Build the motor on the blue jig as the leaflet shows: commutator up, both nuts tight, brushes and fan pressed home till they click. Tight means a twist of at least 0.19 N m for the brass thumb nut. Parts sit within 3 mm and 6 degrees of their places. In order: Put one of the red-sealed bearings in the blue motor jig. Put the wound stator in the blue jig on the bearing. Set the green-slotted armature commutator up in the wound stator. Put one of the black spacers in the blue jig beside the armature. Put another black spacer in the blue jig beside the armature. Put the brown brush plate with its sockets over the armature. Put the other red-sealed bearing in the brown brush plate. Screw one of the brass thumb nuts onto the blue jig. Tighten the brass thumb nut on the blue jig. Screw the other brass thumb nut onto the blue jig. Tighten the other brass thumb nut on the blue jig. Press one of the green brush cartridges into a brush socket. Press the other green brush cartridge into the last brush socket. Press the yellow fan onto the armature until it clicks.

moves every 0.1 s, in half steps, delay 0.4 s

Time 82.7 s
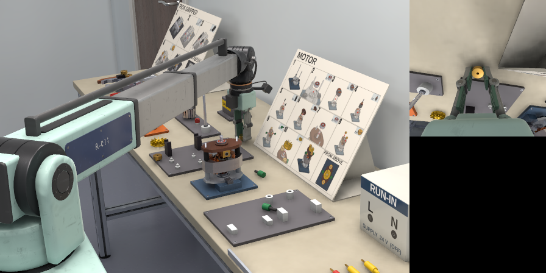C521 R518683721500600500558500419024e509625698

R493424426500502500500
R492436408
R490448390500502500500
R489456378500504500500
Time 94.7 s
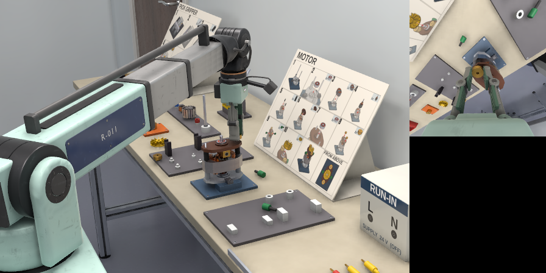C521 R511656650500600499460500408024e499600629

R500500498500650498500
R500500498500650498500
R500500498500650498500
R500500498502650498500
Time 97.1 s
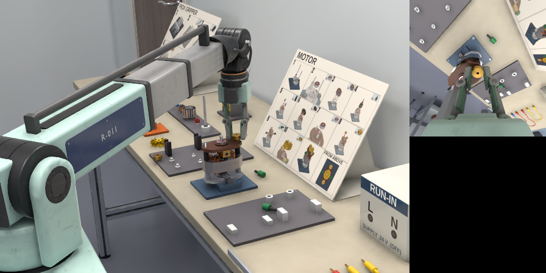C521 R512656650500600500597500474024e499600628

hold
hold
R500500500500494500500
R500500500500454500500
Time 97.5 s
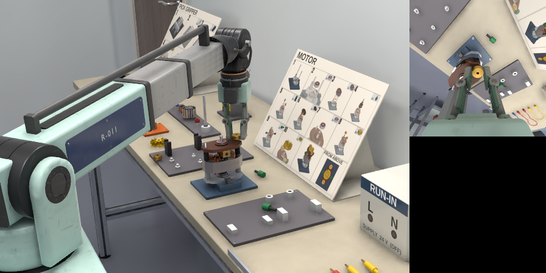C521 R512656650500600500596500473024e499600628

R500498500500410500500
R500498500500376500500
R500500500500360500500
R500500500500354500500
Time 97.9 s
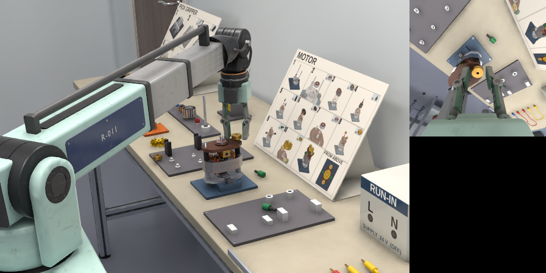C521 R512656650500600500597500475034e499600628

R500500500500352500500
R500500500500350500500
R500500500498350500500
R500500500498350500500
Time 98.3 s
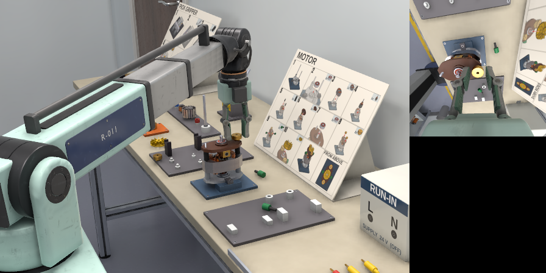C521 R512656650500600500592500539034e499600628

R500500500498350500500
R500500500500350500500
R500500500500350502500
R500500500500350502500
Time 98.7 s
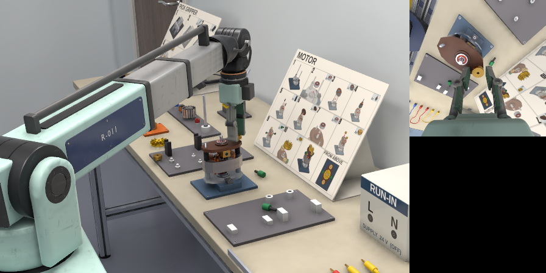C521 R512656650500600500535500594034e499600628

R500500500498350500500
R500500500500350500500
R500500500500350500500
R500500500500350500500
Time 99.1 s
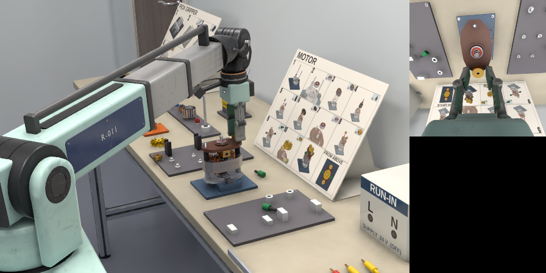C521 R512656650500600500455500589034e499600628

R500500500500350500500
R500500500498350500500
R500500500498350500500
R500500500498350500500
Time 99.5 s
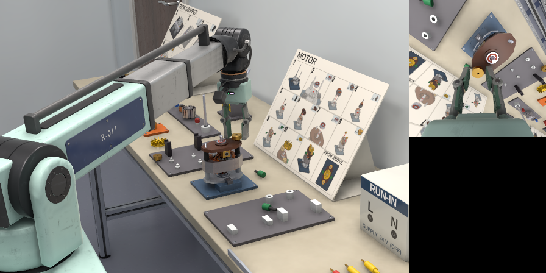C521 R512656650500600500404500527034e499600628

R500500500500350500500
R500500500500350500500
R500500500500350500500
R500500500500350500500
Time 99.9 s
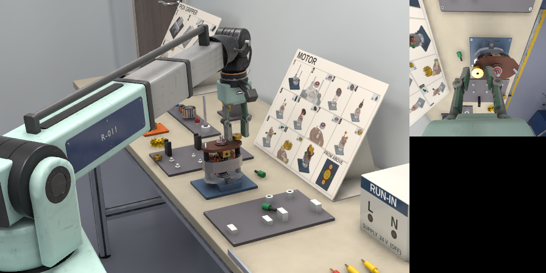C521 R512656650500600499414500448034e499600628

R500500500500350500500
R500498500498350500500
R500498500498358500500
R500500500498396500500
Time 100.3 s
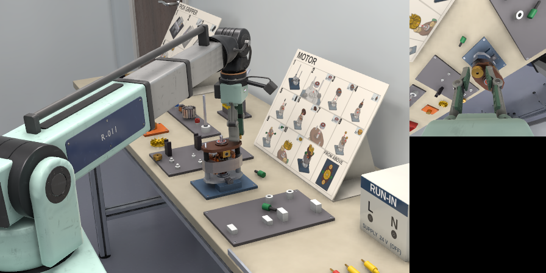C521 R512656650500600500480500402034e499600628

R500500500500440502500
hold
hold
hold
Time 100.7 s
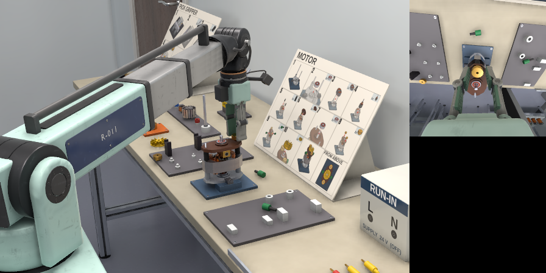C521 R512655650501600499556499417034e499600628

hold
R500500500500500500467
hold
hold
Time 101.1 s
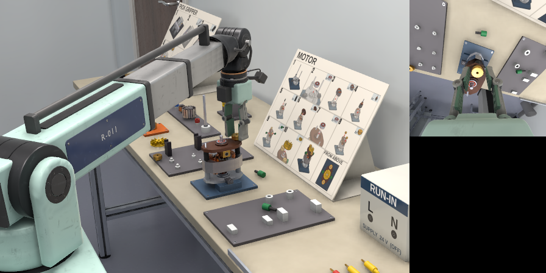C521 R512656650500600500570500428034e499600628

hold
hold
hold
R500500500500508498500
R500500500500546498500
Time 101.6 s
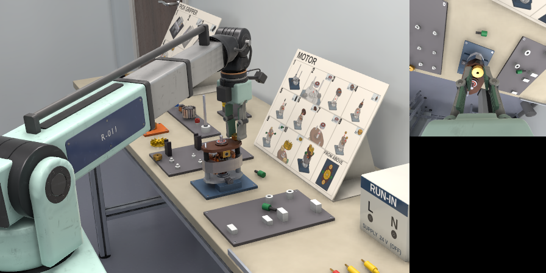C521 R512655650500600500570500428024e499600628

R500500498500590498500
R500500498500624500500
R500500498500640500500
R500500498500646500500
R500500498500648500500
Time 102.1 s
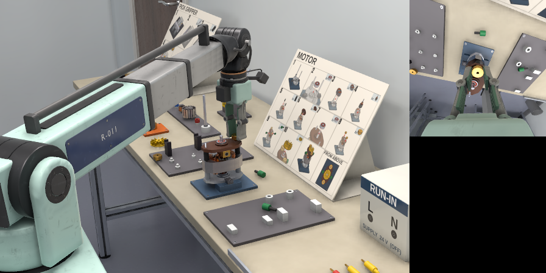C521 R511656650500600500560500420024e499600628

R500500498500650500500
R500500498500650500500
R500500498500650500500
R500500498500650498500
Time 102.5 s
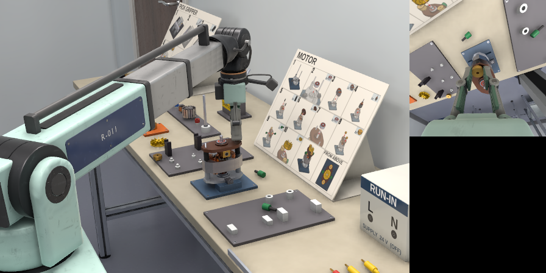C521 R511656650500600500490500401024e499600628

R500500498500650498500
R500500498500650498500
R500500498500650498500
R500500498500650500500
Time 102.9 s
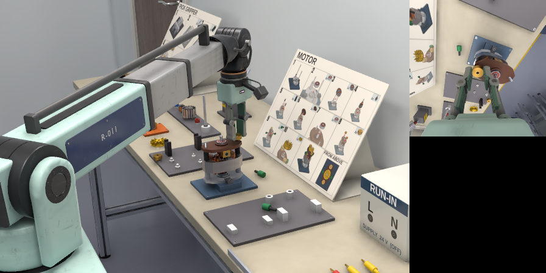C521 R512656650500600500420500440024e499600628

R500500498500650500500
R500500498500650500500
R500500498500650498500
R500500498500650498500
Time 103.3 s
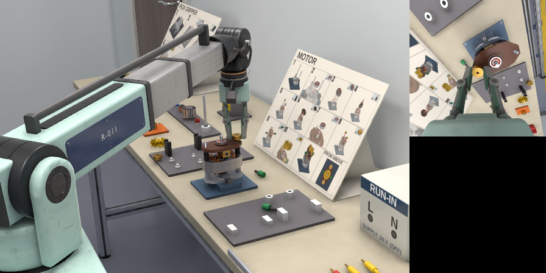C521 R512656650500600500402500517024e499600629

R500500498500650498500
R498500498500650500500
R498500498500650500500
R498500498500650500500
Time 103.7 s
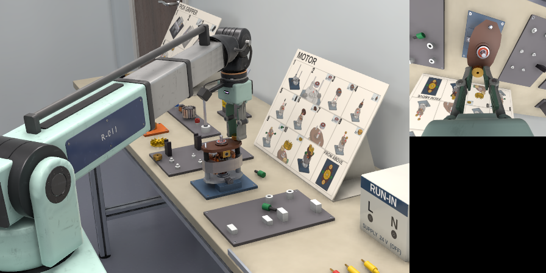C521 R512656650500600500446500584024e499600629

R498500498500650500500
R500500498500650500500
R500500498500650498500
R500500498500650498500
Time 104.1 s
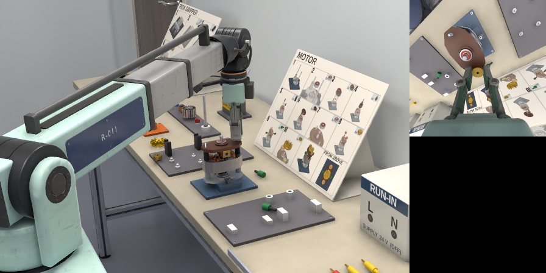C521 R512656650500600499524500597024e499600628

R498500498500652498500
R498500498500644498500
R500500500500606498500
hold
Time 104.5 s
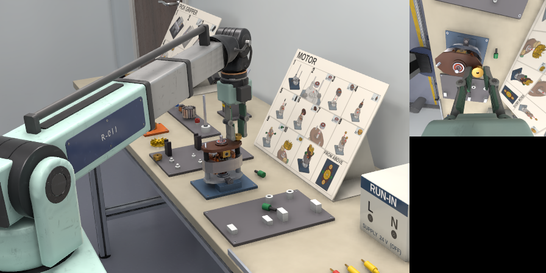C521 R512656650500600499588500548024e499600628

hold
hold
hold
hold
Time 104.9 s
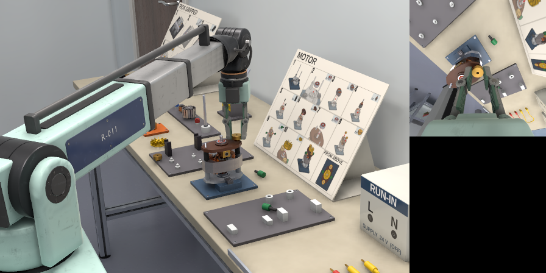C521 R512656650500600499598500479024e499600629

R500500498500500498510
hold
hold
R500500500500500500500
R500500502500494500500
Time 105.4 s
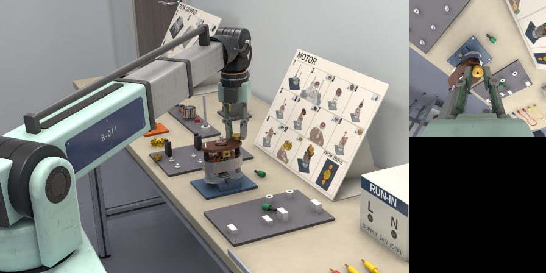C521 R512656650500600499596500473024e499600629

R500500502500454500500
R500500500500410500500
R500500500500376500500
R500500500500360502500
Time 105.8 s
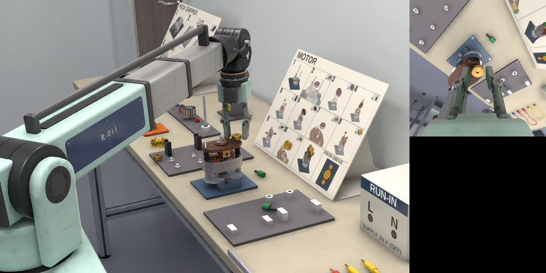C521 R512656650500600499596499473034e499600628

R500500500500354502500
R500500500498352500500
R500500500500350500500
R500500500500350500500
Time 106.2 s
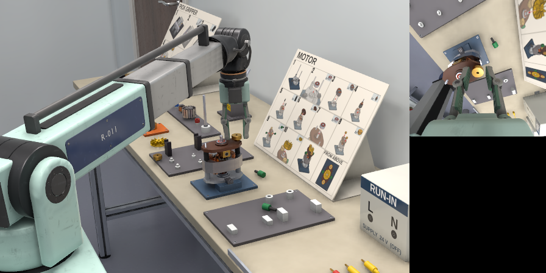C521 R512656650501600499599499510034e499600628

R500500500500350500500
R500500500498350500500
R500500500498350500500
R500500500498350500500
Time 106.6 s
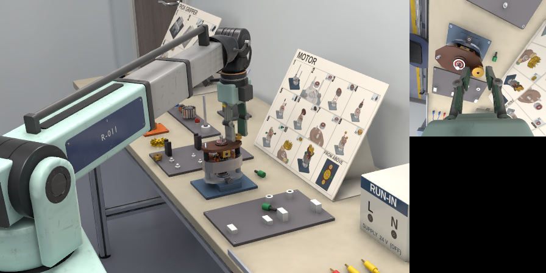C521 R512656650500600500561500579034e499600628

R500500500500350500500
R500500500500350502500
R500500500500350502500
R500500500498350500500
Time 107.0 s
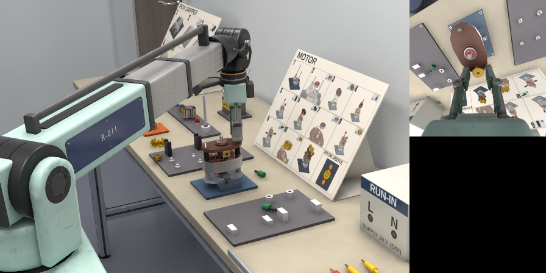C521 R512656650500600500484501599034e499600628

R500500500498350500500
R500500500500350500500
R500500500500350500500
R500500500500350500500
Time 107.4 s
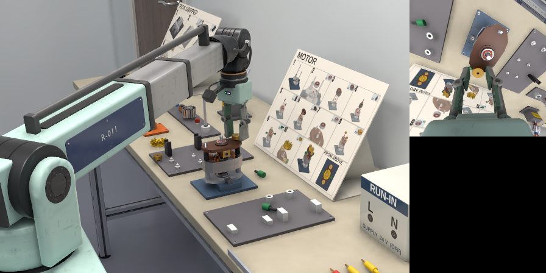C521 R512656650500600500417500555034e499600628

R500498500500350500500
R500498500500350500500
R500500500500350500500
R500500500498350500500
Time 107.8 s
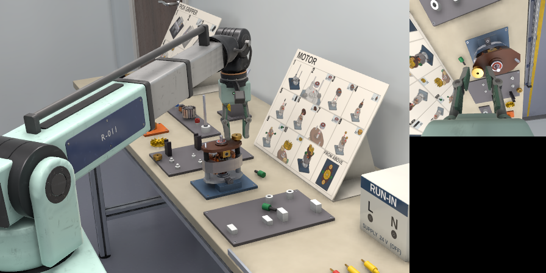C521 R512656650500600500403500477034e499600628

R500500500498350500500
R500500500498350500500
R500500500500350500500
R500500500500358500500
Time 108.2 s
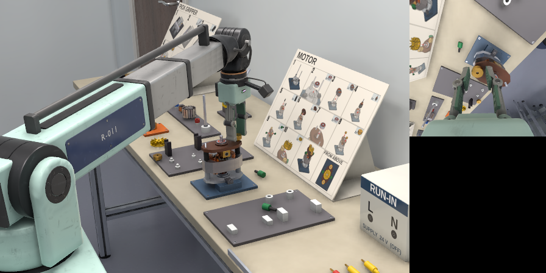C521 R512656650500600500451500413034e499600628

R500500500500396500500
R500500500500440500500
hold
hold
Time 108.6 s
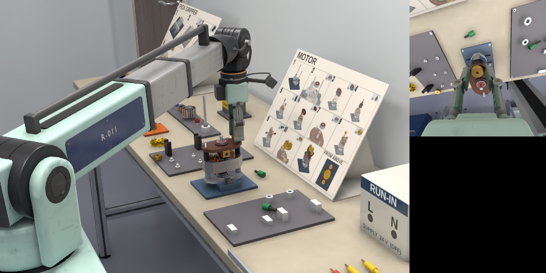C521 R512656650500600499531499405034e499600628

hold
hold
R500500500500500500467
hold
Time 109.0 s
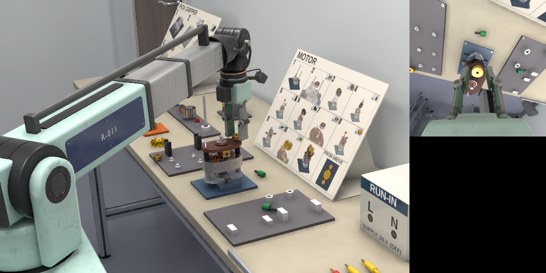C521 R512656650501600500569499428034e499600628

hold
hold
hold
hold
R500500500500508500500
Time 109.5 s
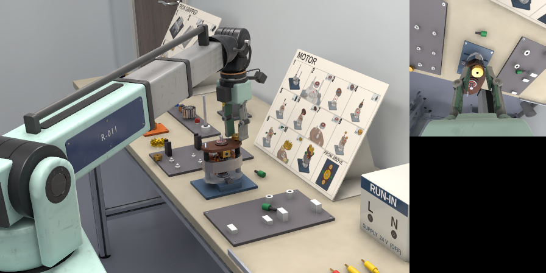C521 R512656650501600500570499428034e499600628

R500500500500546500500
R500500500500590500500
R500500500500624500500
R500500498500640500500
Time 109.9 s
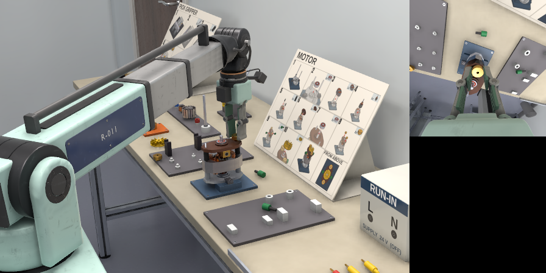C521 R511656650500600500570500428024e499600628

R500500498500646500500
R500500498500648500500
R500500498500650500500
R500500498500650500500
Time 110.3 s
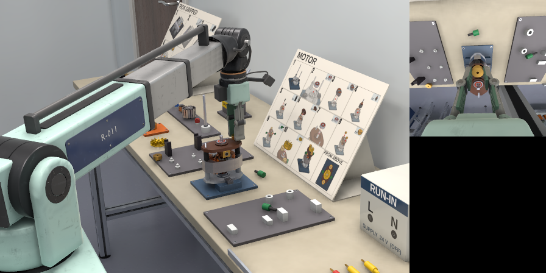C521 R511656650500600500529499404024e499600628

R500500498500650498500
R500500498500650498500
R500500498500650498500
R500500498500650498500
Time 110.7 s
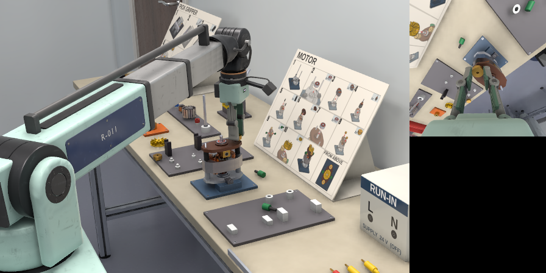C521 R511656650500600499451499413024e499600629

R500500498502650498500
R500500498502650498500
R500500498500650498500
R500500498500650500500
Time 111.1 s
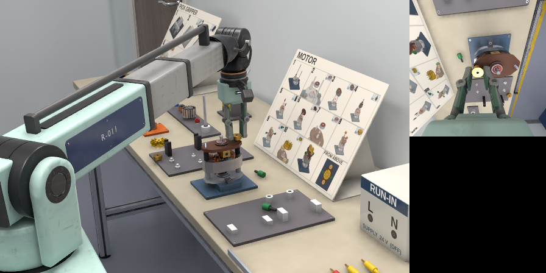C521 R512656650500600499403500477024e499600629

R500500498500650500500
R500500498500650500500
R500500498500650500500
R498500498500650500500
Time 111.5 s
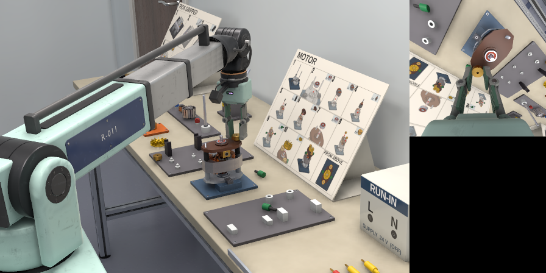C521 R512656650500600500417500555024e499600628

R498500498500650500500
R498500498500650498500
R498500498500650498500
R498500498500650498500
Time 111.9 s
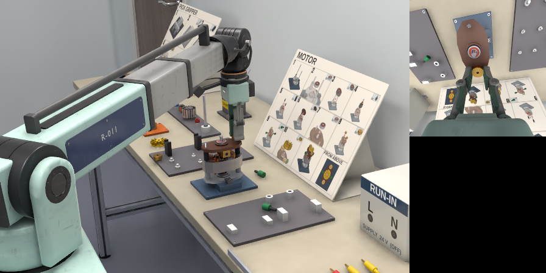C521 R512656650500600499484501599024e499600629

R498500498502650500500
R500500498502650500500
R500500498502650500500
R500500500500644498500
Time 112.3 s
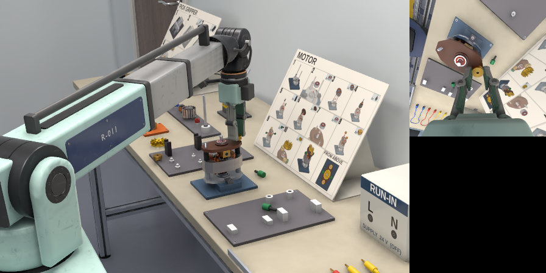C521 R512656650500600499561500579024e499600629

R500500500500606498500
hold
hold
hold
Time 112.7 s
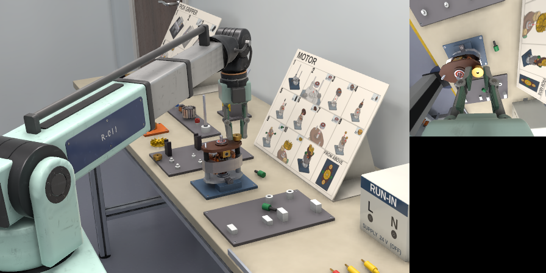C521 R512656650500600500600500509024e499600628

hold
hold
R500500500500500500510
hold
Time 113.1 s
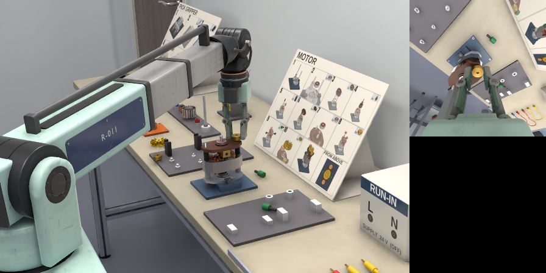C521 R512656650500600500597500474024e499600628

hold
hold
R500500500500494498500
R500500500500458500500
R500500500500418500500
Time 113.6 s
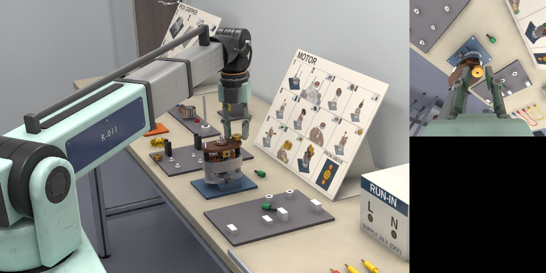C521 R512656650500600500596500473034e499600628

R500500500500386500500
R500500500500370500500
R500500500500364500500
R500500500498362500500
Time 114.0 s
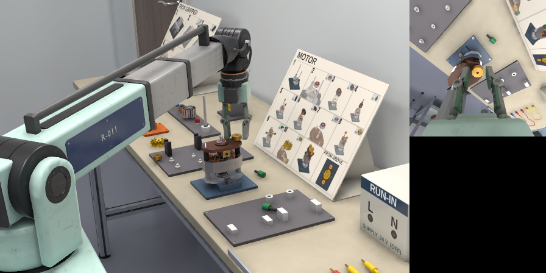C521 R512656650500600500598500479034e499600628

R500500500498362500500
R500500500498362500500
R500500500500362500500
R500500500500362502500
